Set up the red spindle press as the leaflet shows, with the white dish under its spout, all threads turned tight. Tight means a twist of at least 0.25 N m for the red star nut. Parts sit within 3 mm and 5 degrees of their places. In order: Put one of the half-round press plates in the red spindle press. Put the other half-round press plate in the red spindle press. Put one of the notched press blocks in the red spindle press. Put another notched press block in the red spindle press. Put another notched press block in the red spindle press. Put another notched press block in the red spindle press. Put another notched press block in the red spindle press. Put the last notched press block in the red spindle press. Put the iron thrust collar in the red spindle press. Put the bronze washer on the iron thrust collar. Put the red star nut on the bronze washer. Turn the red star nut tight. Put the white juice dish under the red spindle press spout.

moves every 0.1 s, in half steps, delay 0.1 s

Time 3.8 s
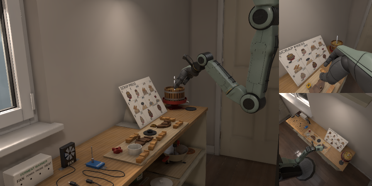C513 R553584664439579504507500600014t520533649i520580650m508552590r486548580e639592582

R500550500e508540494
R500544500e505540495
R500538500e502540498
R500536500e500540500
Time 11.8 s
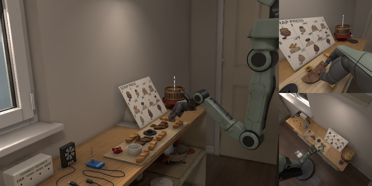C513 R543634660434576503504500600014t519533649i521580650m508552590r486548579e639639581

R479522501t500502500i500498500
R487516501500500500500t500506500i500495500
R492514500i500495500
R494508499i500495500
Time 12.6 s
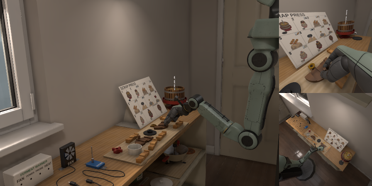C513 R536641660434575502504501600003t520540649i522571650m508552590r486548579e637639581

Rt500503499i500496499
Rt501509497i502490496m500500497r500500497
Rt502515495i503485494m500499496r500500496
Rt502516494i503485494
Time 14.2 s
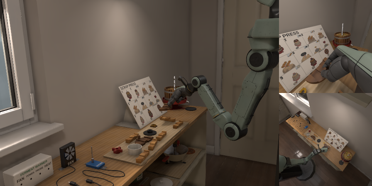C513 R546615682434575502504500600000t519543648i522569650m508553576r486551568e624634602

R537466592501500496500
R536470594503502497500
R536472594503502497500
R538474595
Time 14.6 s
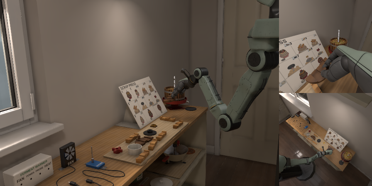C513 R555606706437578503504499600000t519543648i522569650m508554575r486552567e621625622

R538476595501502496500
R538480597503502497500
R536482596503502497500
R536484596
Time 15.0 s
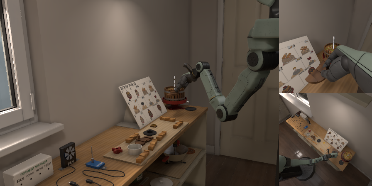C513 R562602724439579504504499600000t519543648i522569650m508554575r486552567e622619634

R535484598503502497500
R535486598503504497500
R533488598503504497500
R531492597t504515495
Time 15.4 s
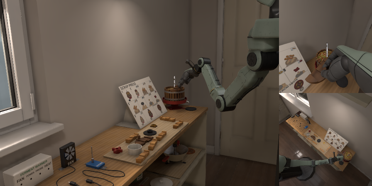C513 R571599746441581504505498600000t519543648i522569650m508554575r486552567e625608647

R528494593502502498500
R524498583502502498500
R515502559
R504504536
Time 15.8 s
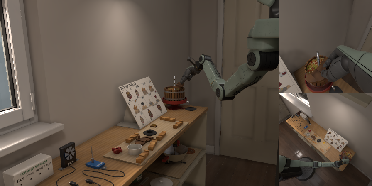C513 R578597767442582505505498600000t520543648i522569650m508554575r486552567e628594659

R498502516
hold
hold
hold
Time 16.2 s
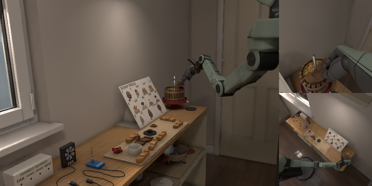C513 R578598772442582506506497600000t520543648i522569650m508554575r486552567e628591662

R500500500
hold
hold
R494508501502508500500
R487516501502514500500
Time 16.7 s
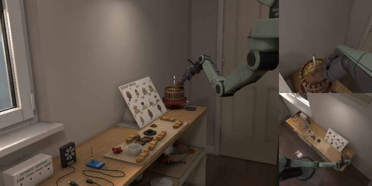C513 R578598772442581507507497600000t520543648i522569650m508554575r486552567e628591661

R484518498500508498500
R488514497499502496500
R496508499491502496500
R498504500482502500500
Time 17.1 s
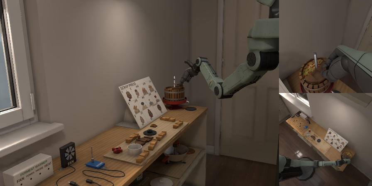C513 R576602772445583509513498599000t520543648i522569650m508554575r486552567e625593659

R499504504483502504500
R500506508488500508500
R505512505499500512500
R508518500509500516500t503511497i502488496
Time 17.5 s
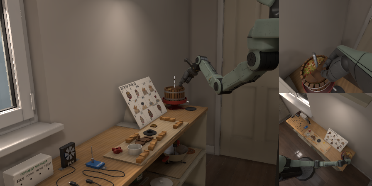C513 R575603773441581501513509599000t520543648i522569650m508554575r486552567e625587663

R507522495513500515500t501504499i501496499
R506516493513500513500t500499500i500501500
R503510495
R500504498t500499500
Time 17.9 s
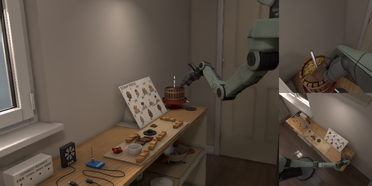C513 R576607772433574507513502599002t520541648i522570650m508554575r486552567e629596658

Ri500501500
Rt500497500i499503500
Rt500494500i499506500m500498503r500498503
Rt500495500m500499505r500497507
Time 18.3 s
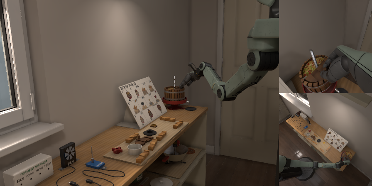C513 R576607772433574507513501599005t520539648i522572650m508554575r486552568e629597658

Rt500498500m500499510r500497508
Rr500499507
R498498500m500500504r500500505
R489484495m500500503
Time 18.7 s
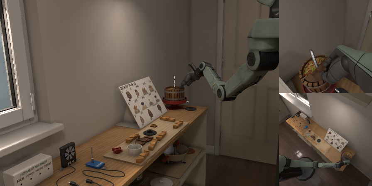C513 R576607772433574507513501599010t520536648i521577650m508552585r487549577e629597658

R474472488t500498500i499502500r500500502
R459474462t500497500i499503500m500500503
R447482437502500498500m500500503
R443494417506500491500
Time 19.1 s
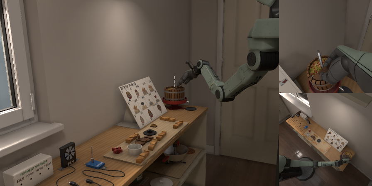C513 R570602766433574508513501599013t519534648i520579650m508552588r487549579e626597657

R443500409509498486500
R444506405513496480500
R444512403516494473500
R446514404519492471500
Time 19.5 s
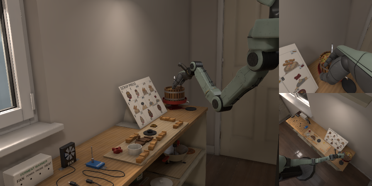C513 R558602747443581514511490599014t519533648i520580650m508552590r487549579e619609644

R446514402521490472500
R448516402521486472500
R450518403518484473500
R450520403518484473500
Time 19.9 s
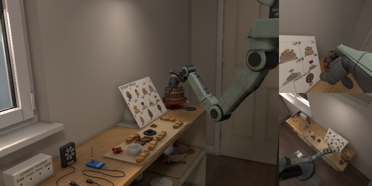C513 R546606723461589525498472596014t519533648i520580650m508552590r487549579e611620625

R450520403518482473500
R450518403516480473500
R452518403514480474500
R452520403514478474500
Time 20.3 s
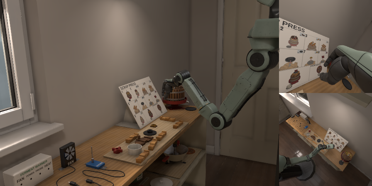C513 R537610704474591532480462591014t519533648i520580650m508552590r487549579e609625615

R454520404514478474500
R454518404512478476500
R454518404510478476500
R454520404510478474500
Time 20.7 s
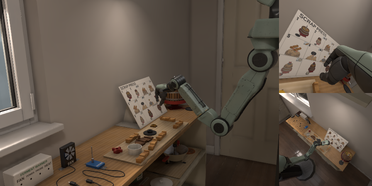C513 R525615680487591539456459580014t519533648i520580650m508552590r487549579e607629600

R454520404508478473500
R454520405508480473500
R454520405509480471500
R454518404507482469500
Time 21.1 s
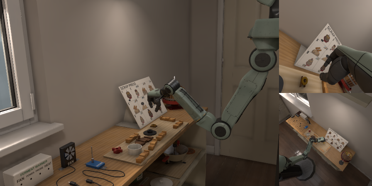C513 R517619662498590544438464570014t519533648i520580650m508552590r487549579e604629593

R454518404505484468500
R454520404505484468500
R455520402507486469500
R455518402507488469500
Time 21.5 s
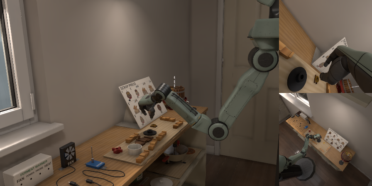C513 R506623637516584551421480558014t519533648i520580650m508552590r487549579e595626583

R455520402508490467500
R454520404507494469500
R456520404506496473500
R461518411504498480500
